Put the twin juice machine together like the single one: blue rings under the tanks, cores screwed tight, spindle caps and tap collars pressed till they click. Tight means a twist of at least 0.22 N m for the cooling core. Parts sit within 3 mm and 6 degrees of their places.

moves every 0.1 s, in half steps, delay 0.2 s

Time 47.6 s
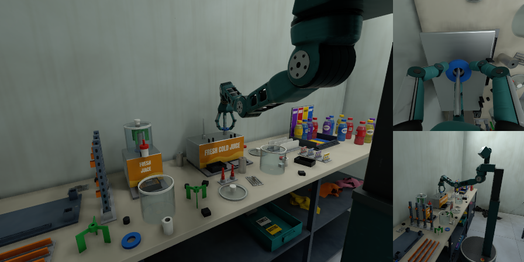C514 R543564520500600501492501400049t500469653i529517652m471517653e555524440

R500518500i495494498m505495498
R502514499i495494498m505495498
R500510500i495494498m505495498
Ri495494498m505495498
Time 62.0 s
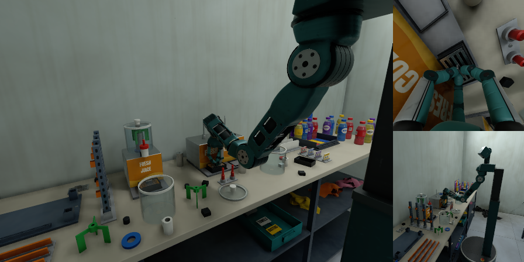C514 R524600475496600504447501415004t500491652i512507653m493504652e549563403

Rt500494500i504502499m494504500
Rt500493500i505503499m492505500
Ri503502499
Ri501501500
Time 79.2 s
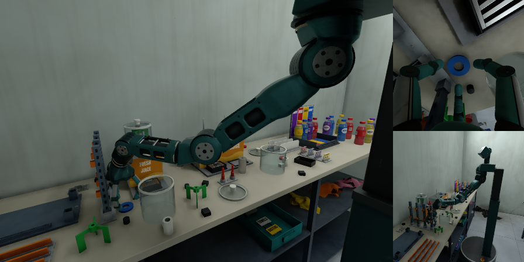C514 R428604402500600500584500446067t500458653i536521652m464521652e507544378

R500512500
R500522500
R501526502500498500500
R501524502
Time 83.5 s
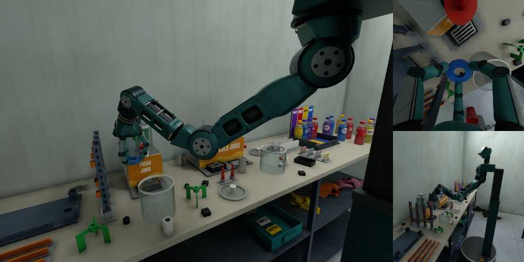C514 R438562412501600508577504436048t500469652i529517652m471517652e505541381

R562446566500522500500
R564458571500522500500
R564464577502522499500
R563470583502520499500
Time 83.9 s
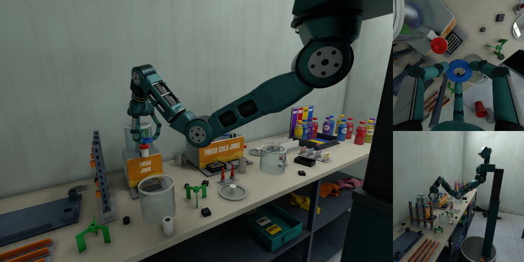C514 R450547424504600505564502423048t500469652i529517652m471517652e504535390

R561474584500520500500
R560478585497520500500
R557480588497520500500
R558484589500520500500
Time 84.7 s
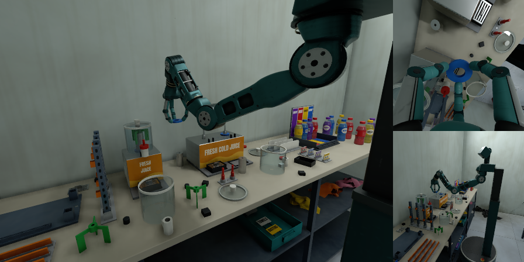C514 R477537461505600502537500407048t500469652i529517652m471517652e515528414

R563490586501520502500
R563496586500518503500
R563500586500516503500
R564506584500516503500
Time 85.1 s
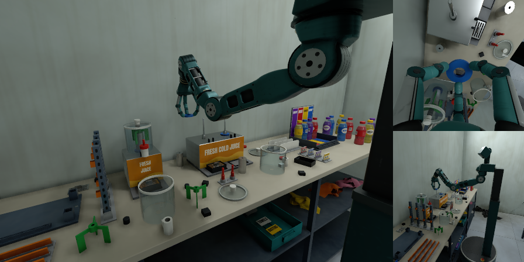C514 R491534480503600501523500403048t500469652i529517652m471517652e523522425

R562518578500516503500
R546548558500512503500
R529574536501508502500
R512594516500504500500
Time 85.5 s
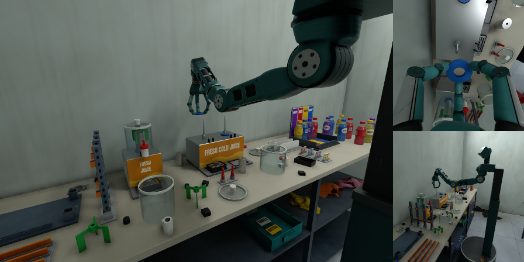C514 R505536499501600499510499401048t500469652i529517652m471517652e532515434

R502600503
R499584498
R499558498
R500528500
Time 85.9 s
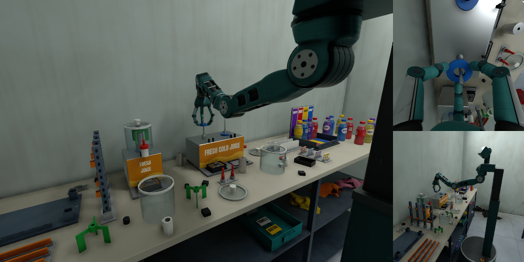C514 R509555504501600498507498400048t500469652i529517652m471517652e537524433

R500510500
hold
hold
R502506496
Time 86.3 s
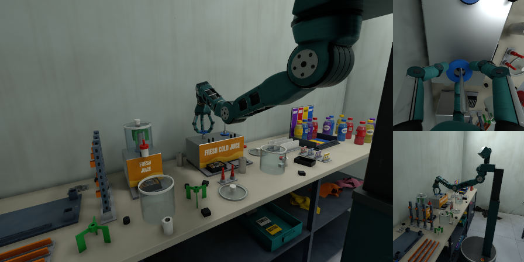C514 R509563504501600499507499400048t500469652i529517652m471517652e537528431

R503512495501500502500
R502516496
R502518499
R500518500
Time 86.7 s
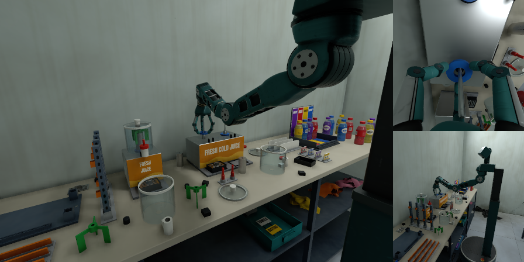C514 R509564503500600499507499400048t500469652i529517652m471517652e538530431

R500514500
R500508500
hold
hold
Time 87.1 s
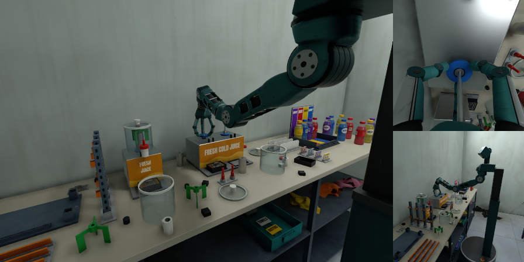C514 R509568503500600499507499400048t500469652i529517652m471517652e538532430

hold
Rt500502500i496498499m503499500
Rt500499500i499500500m501500500
Ri501501500m499500500
Rt500499500i502501500m499501500
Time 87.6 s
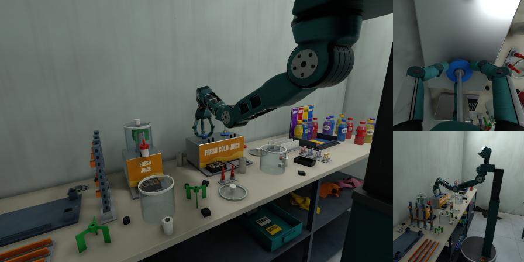C514 R509568503500600499507499400049t500468653i529517652m471517652e538532430

Rt500498500i502501500m498501500
Rt500496500i502501500m497502500
Rt500492500i505503500m494503500
Rm496502500
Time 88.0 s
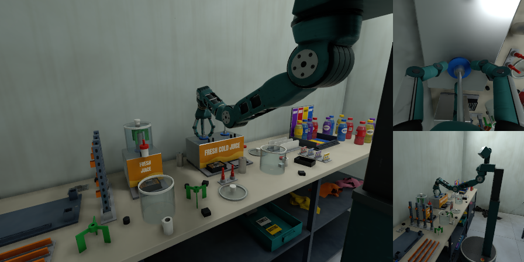C514 R509568503500600499507499400053t500466653i531518652m469518652e538532430

Rm497502500
hold
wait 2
R500472500
R500442500
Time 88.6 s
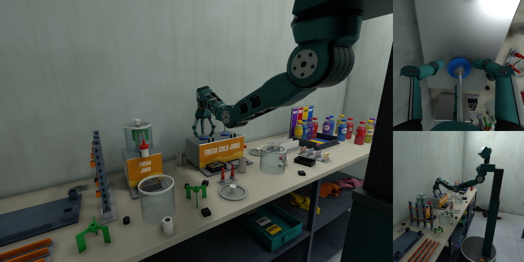C514 R509568503500600499507499400065t500459653i536521653m464521652e538532430

R500420500
R500410497
R499406498
R493412495t500497500i502501500m498501500
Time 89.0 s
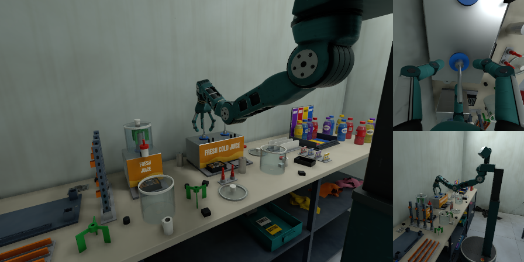C514 R509558503500600499507499400066t500459653i536521653m464521652e537527432

R472436474t500492500i507504500m493504500
R449464451t500486500i512507500m488507500
R437490437500500497500t500483500i515509500m485509500
R437506430t500482500i516509500m484509500
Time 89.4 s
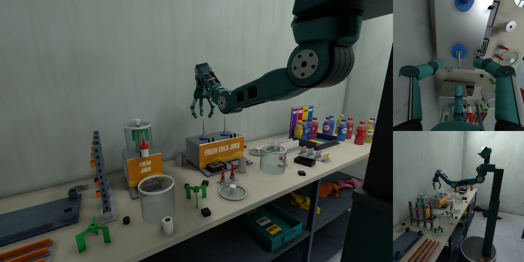C514 R506540500500600499507499400071t500456653i538522653m462522652e534518434

R440516428499500498500t500483500i516509500m484509500
R446520425497500500500t500483500i516509500m484509500
R449522426497500500500t500487500m488507500
R450524425497500500500i507504499
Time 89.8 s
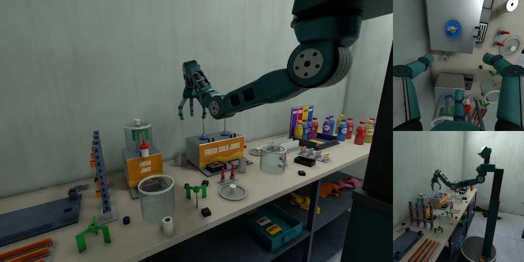C514 R493540486501600500507500400114t500434653i556532653m444532653e525522426

R452526423
R453526422497500500500
R455526424
R458526421498498501500
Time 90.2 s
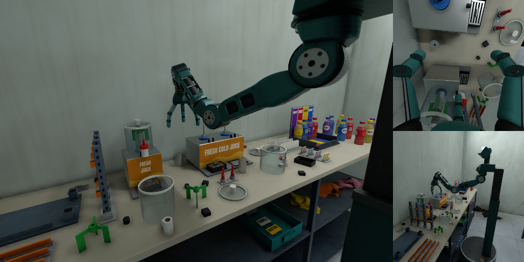C514 R482545469501600499507498400140t500421653i568539653m432539653e518530417

R462528420
R464528419501498502500
R467528416501496502500
R471530416501496502500
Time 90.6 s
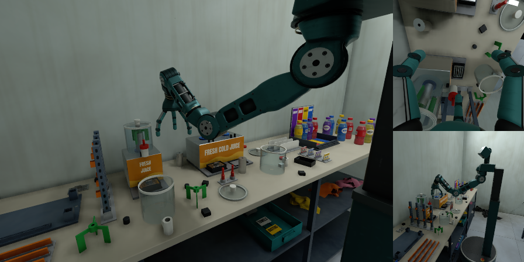C514 R472551451500600498508498400141t500421653i568539652m432539653e514536406

R474532416501496502500
R477534416501494502500
R481534415501494502500
R486534414502496503500
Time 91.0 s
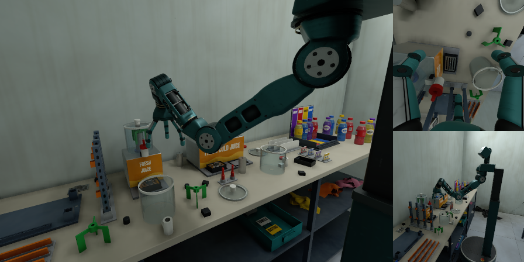C514 R466557433499600500510500401141t500421653i568539652m432539653e512544393

R487534413502496503500
R490534413501494502500
R493534414501494502500
R497536418
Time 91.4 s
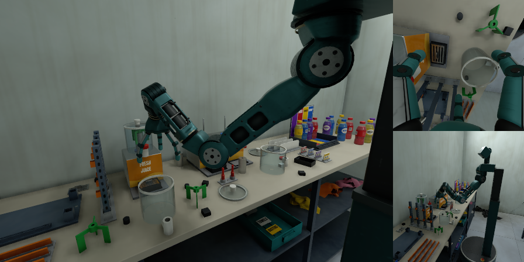C514 R462565414497600502514502401141t500421653i568539652m432539653e514551381

R502538438499498498500
R506536459496500498500
R505522481
hold
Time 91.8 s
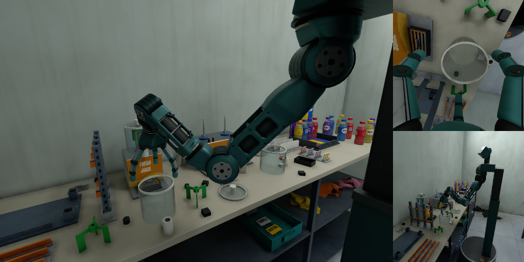C514 R461573397497600502517503402141t500421653i568539652m432539653e518557371

hold
hold
R500500500
R500506500
R500518500
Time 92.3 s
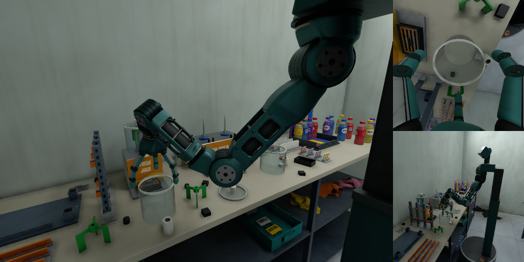C514 R462576394497600501517501401141t500421653i568539652m432539653e519558369

R501526502
R501530502
R501528502
R501528502
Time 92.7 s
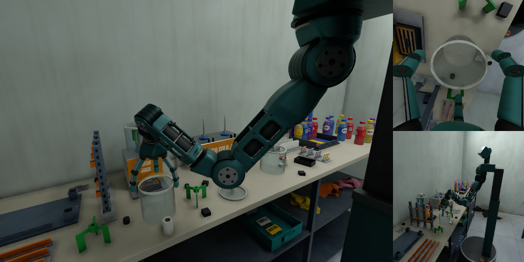C514 R462580394497600501517501401141t500421653i568539652m432539653e521559369

R501522502
R500510500
hold
hold
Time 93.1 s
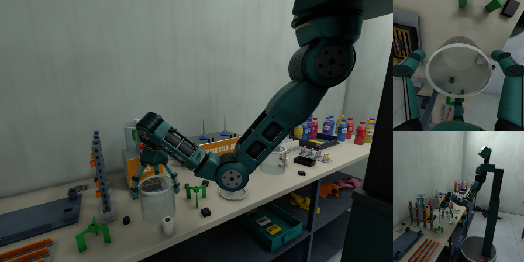C514 R462585395497600501517501401141t500421653i568539652m432539653e523561369

Rt500505500i495497501m504498500
hold
Rt500504500i495497500
Rt500502500i497498500m503498500
Ri497498500m503498500
Rt500502500i496498500m503498500
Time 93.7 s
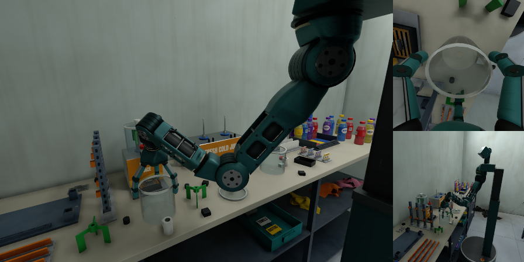C514 R462585395497600501517501401129t500427653i562536653m436537653e523561369

Rt500503500m503498500
Rt500503500i496498500m503498500
Rt500503500i501501500m503498500
Rt500503500m503498500
Rt500503500m499500500
Ri494497501m505497501
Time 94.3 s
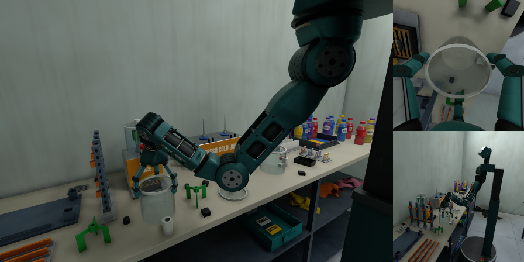C514 R462585395497600501517501401121t500431653i560535653m441534653e523561369

Rt500512501i481489501m518490501
Rt500521500i470483499m529483499
Rt500524500i468482498m532482498
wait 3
R498470514500498497500
R496442534499498493500
R494432561500498490500
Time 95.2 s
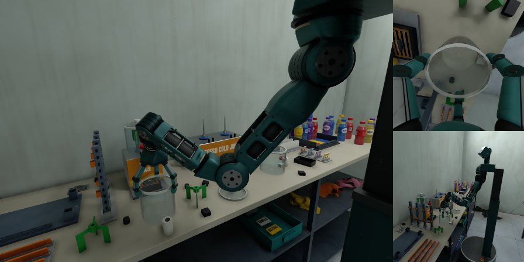C514 R462585395497600501517501401116t500433653i558533653m443533653e523561369

R499436582500496487500
R506440592501498489500
R516444594503500488500
R525448593504500486500
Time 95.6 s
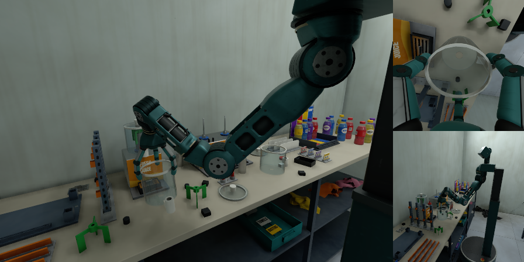C514 R461573407504600501519500402116t500433653i558533653m443533653e515553376

R529448592503502488500
R531448590503504490500
R531444590502506493500i470481498m530481498
R530442589499506496500i470481498m530481498
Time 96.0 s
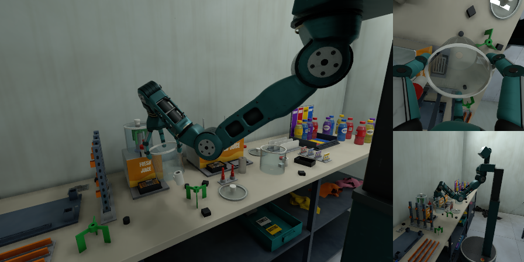C514 R466561427514599503518500402116t500433653i558533653m443533653e510544388

R528438587499506498500i470481498m530481498
R524434585498506501500i470481498m530481498
R523432584497506502500i470481498m530481498
R525432583495506504500i470481498m530481498
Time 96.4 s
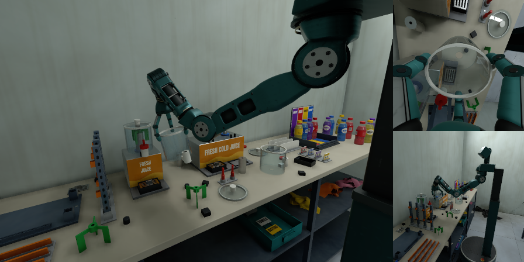C514 R473549447518598502514499401116t500433653i558533653m443533653e509533402

R526430581497504505500i470481498m530481498
R529426579498502507500i470481498m530481498
R532426576497500510500i470481498m530481498
R542428572499498511500i470481498m529480498
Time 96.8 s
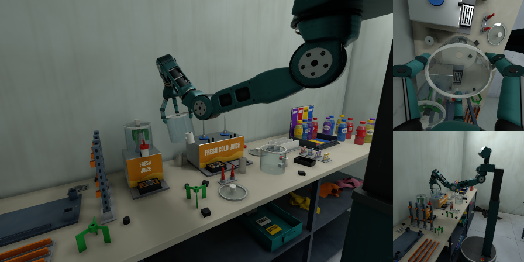C514 R478534466515599498510496401116t500433653i558533653m443533653e511517416

R550430570503498513500i470481498m529480498
R561436567506498513500i470481498m529480498
R569448568506496513500i470481498m529480498
R577466569504494512500i470480498m529480498
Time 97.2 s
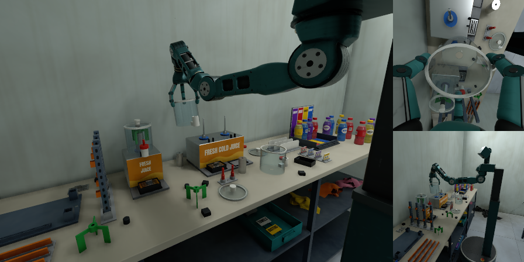C514 R487519482507600497511496401116t500433653i558533653m443533653e518502427

R579488567503494508500i470480498m529480498
R563526554502496506500i470480498m529480498
R544562536501498504500i470480498m529480498
R522590518501498502500i470480498m529480498
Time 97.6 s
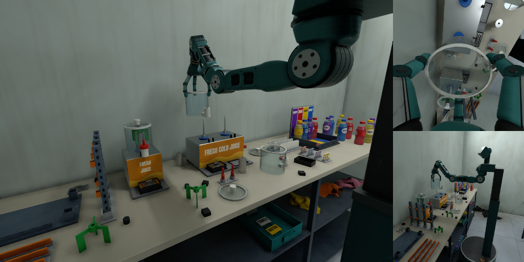C514 R503511497499600500515500401116t500433653i558533653m443533653e530498437

R507598505i470480498m529480498
R499584498i470480498m529480498
R499558498i470480498m529480498
R500530497i470480498m529480498
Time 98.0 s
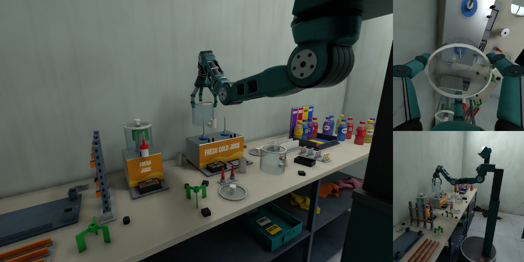C514 R509529503497600501517501401116t500433653i558533653m443533653e537512437

Ri471480498m529479498
Ri471480498m529479498
Ri471480498m529479498
Ri471480498m529479498
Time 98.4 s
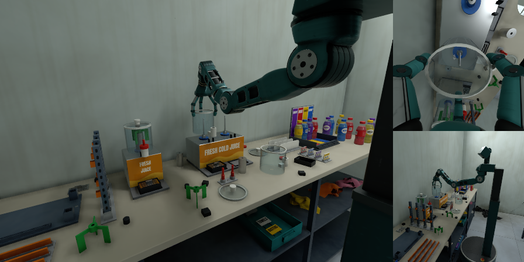C514 R509538502497600501517502401116t500433653i558533653m443533653e537518436

Ri471480498m528479498
R502502499i471480498m528479498
R503508500i471479498m528479498
R503514500i471479498m528479498
R502516499i471479498m528479498
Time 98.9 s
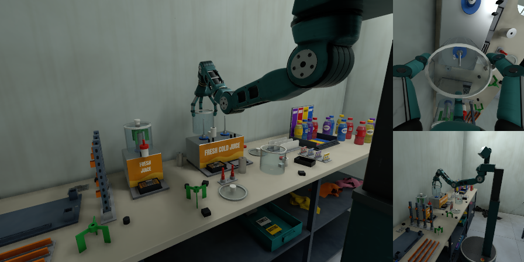C514 R509538502497600501517502401116t500433653i558533653m443533653e537518436

R502518499i471479498m528479498
R500520500i471479498m528479498
R500518500i471479498m528479498
R500518500i471479498m528478498
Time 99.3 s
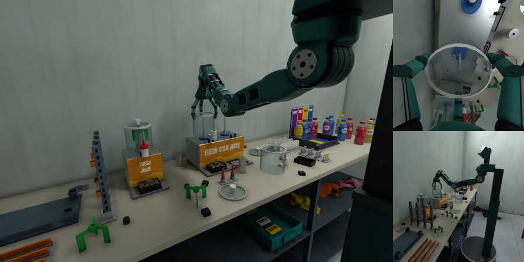C514 R509542503497600501517502401116t500433653i558533653m443533653e538521435

R500512500i471479498m528478498
R500504500i471479498m528478498
Ri471479498m528478498
Ri471479498m528478498
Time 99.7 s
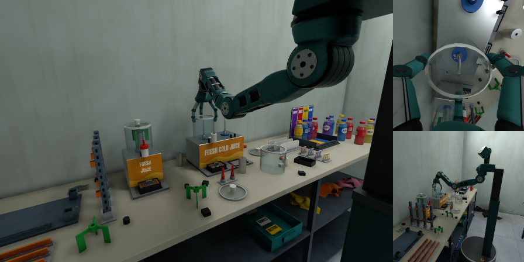C514 R509546503497600501517502401116t500433653i558533653m443533653e538523434

Ri471479498m528478498
R500500500t500512501i485489501m514489501
Rt500499500i500500501m500500501
Ri501500500m499500500
Rt500499500i501501500m499501500
Rt500499500i501501500m499501500
Rt500498500i502501500m498501500
Rt500493500i506503500m494503500
Rm495503500
Ri503502499m497502499
hold
